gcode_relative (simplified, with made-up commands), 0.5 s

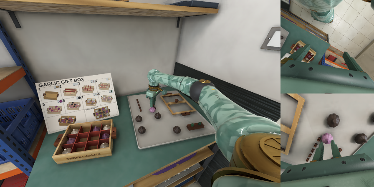R 564 -515 73, -1 0 -100, -27 96 0, 24. L 310 155 417, 0 0 -100, 0 100 0, 110. Base. Head -40 32. Camera 159 -58 535, 65 -55 -53, -65 -76 0

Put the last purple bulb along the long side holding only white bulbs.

T1 G91 G1 X-0.4 Y0.1 Z-16.8
